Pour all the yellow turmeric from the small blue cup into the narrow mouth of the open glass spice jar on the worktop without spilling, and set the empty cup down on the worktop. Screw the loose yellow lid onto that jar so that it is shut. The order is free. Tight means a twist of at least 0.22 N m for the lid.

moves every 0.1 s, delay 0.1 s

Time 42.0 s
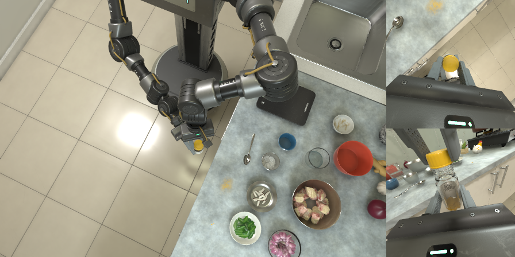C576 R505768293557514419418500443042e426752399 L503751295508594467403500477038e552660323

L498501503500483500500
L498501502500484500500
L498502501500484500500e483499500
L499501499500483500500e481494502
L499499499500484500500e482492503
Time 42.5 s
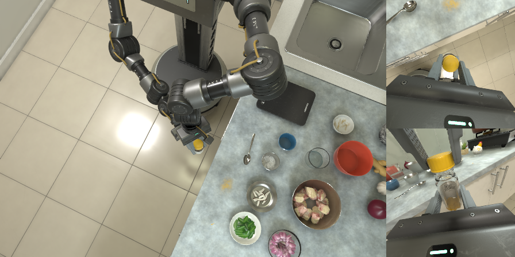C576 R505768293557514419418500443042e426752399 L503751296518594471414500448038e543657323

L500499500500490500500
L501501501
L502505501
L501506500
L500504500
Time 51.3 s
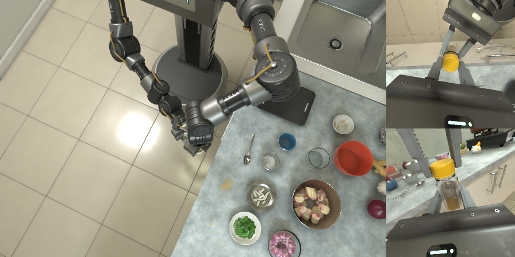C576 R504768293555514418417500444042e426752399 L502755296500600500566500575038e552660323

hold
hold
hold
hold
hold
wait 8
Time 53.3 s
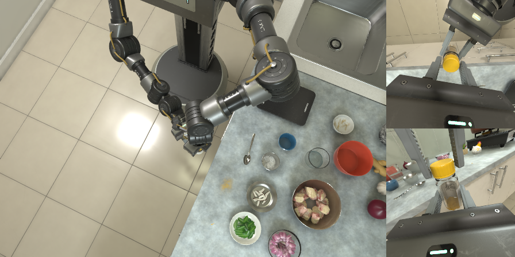C576 R505768293556514418418500443042e426752399 L502755296500600500566500575050e552660323

L500499500500495500500
L500499500500476500500
L500500501500457500500
L500500500500448500500
L500500500500446500500
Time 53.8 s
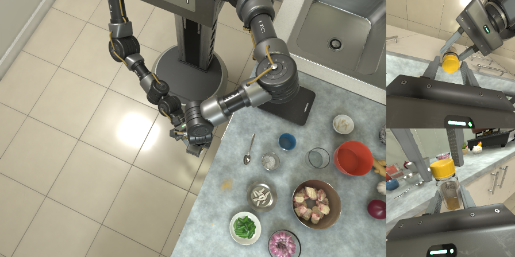C576 R505768293556514419418500443042e426752399 L502755296500600500530500596050e553662322

L500499500499447500500
L500499500499451502500
L499500500497465507500
L499501501495479511500
L499501501492486513500
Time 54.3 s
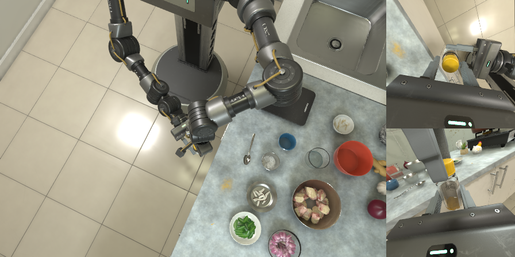C576 R504768293556514419418500443042e426752399 L502755296494600496452501588050e557667322

L499500500491488513500
L499500499490489513500
L498500499490489513500
L499500499490488512500
L500499499489488512500
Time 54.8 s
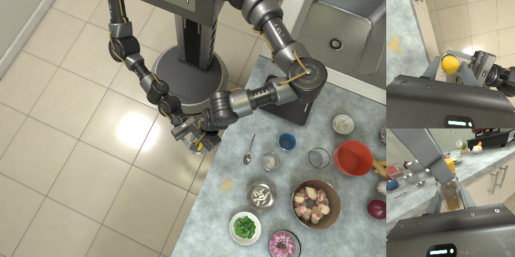C576 R505768293556514419418500443042e426752399 L501755296474594476434501575050e575673326

L500500499488488511500e520509508
L500499499489490510500
L499499500494494506500
hold
hold
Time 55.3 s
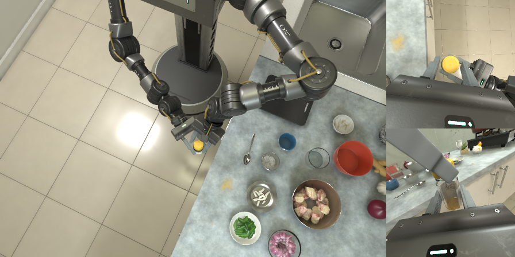C576 R505768293556514419418500443042e426752399 L502755295466584457422500562050e584678329

L500500500500500500492
hold
L500500501500500500492
L500500501500500500492
L500500500500500500492
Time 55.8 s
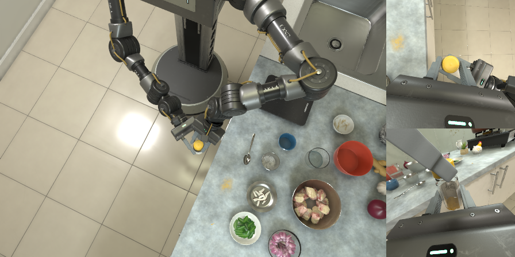C576 R505768293556514419418500443042e426752399 L502755295466584457422500562042e584678329

hold
L499499500500500500492
hold
L499499500499500500492
hold
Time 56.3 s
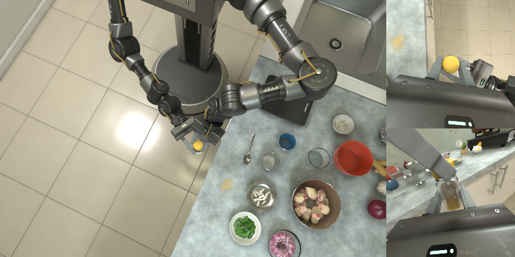C576 R504768293556514419418500443042e426752399 L502755295466584457422500562038e584678329

L500500500500500500500
hold
hold
R500499501500500500528
hold
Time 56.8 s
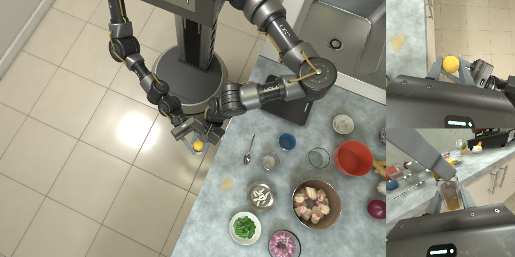C576 R505768293556514419418500443042e426752399 L502755295466584457422500562038e584678329

R500500500
hold
hold
L502498497
L506495492
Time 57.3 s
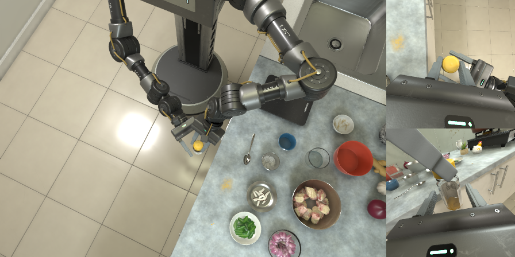C576 R505768293556514419418500443070e426752399 L502755295466584457422500562038e584678329

L512491481
L518488472
L518489462500498500500
L514492456499497500500
L508495452499496500500
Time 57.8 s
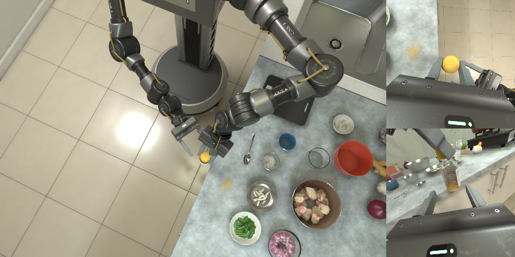C576 R505768293556514418418500443070e426752399 L509751281467584457421500561038e588677331

L505497449499495500500e481497490
L503498448500495500500
L503498449500495500500
L503499449499495500500
L503500449499494499500
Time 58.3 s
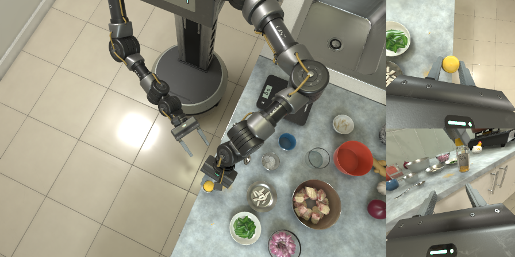C576 R505768293556514418418500443070e426752399 L511750254470584455416499555038e578677326

L503502452499495499500
L502505460499496500500
L502509471
L502512483
L501510492
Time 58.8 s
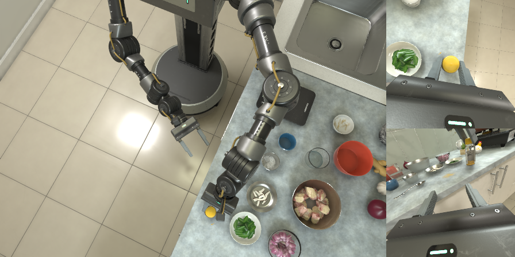C576 R505768293556514418418500443070e426752399 L512753233473584452413500549038e561681321

L500506498
L499502500500499500500
hold
L500501500
hold
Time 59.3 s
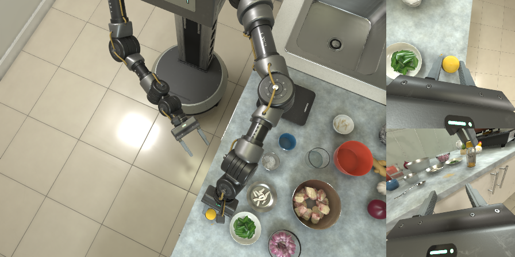C576 R505768293556514419418500443070e426752399 L512755232474584452412500548038e558683320

hold
L500501500500500500522
hold
hold
L500501500
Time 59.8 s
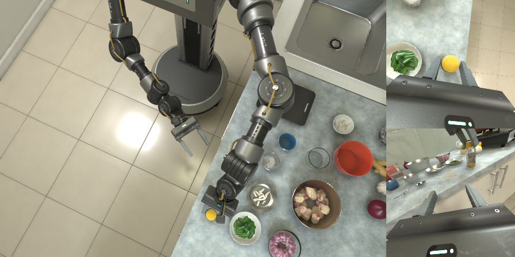C576 R505768293556514418418500443070e426752399 L512755232474584452412500548052e558683320

hold
hold
L501495502500500500503
L502487505
L505475510500500500508
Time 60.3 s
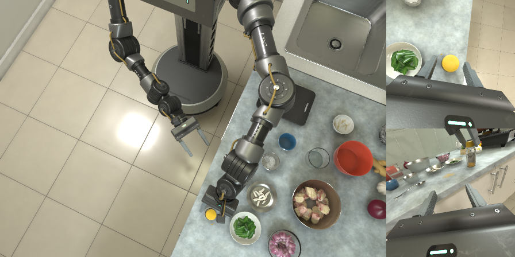C576 R505768293556514419418500443070e426752399 L513754233474584452412500548063e558683320

L508462515
L509460516500500500504
L506469513
L503482508
L501492503
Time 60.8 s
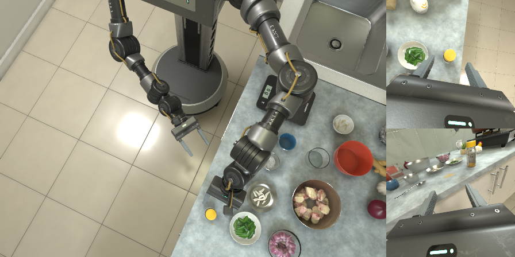C576 R505768293556514419418500443070e426752399 L516738239474583452412500548075e568673323

hold
hold
hold
hold
hold
hold
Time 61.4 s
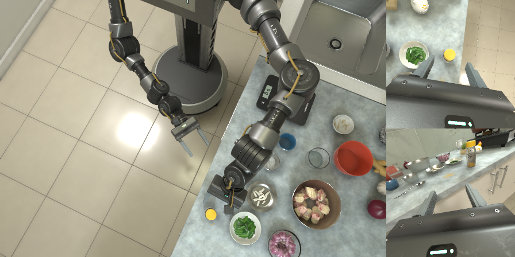C576 R505768293556514419418500443070e426752399 L517737240474584452412500548075e569672324

hold
hold
hold
hold
hold
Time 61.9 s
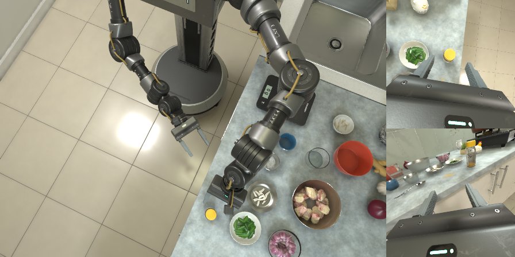C576 R505768293556514419418500443070e426752399 L517737240474584452412500548075e569672324

hold
hold
hold
hold
hold
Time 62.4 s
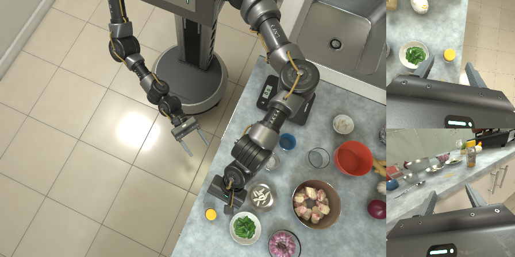C576 R505768293556514419418500443070e426752399 L517737239474584452412500548075e569672324

hold
hold
hold
hold
hold
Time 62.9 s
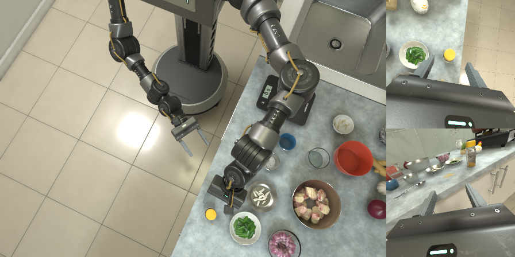C576 R505768293556514419418500443070e426752399 L517737239474584452412500548075e569672324

done
